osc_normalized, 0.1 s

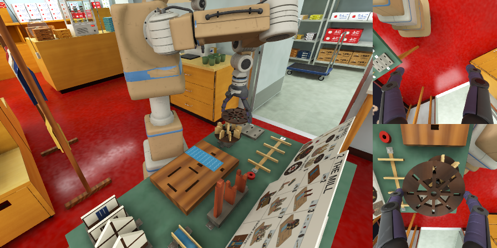R 321 -191 166, 0 0 -100, -47 88 0, 125, tips 0 -74 147, 0 68 148. L 318 317 363, 0 0 -100, -1 100 0, 126, tips 0 75 146, 0 -74 147. Base. Camera -70 -834 597, 20 81 -55, 96 -27 -4

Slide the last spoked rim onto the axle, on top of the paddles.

[-0.037, 0.018, -0.022, 0.000, 0.000, 0.000, -0.75, 0.000, 0.000, 0.000, 0.000, 0.000, 0.000, 0.000, 0.000, 0.000, 0.000, 0.000, 0.000, -1.00, 0.000, 0.000, 0.000, 0.000, 0.000, 0.000, 0.000, 0.000, 0.000]
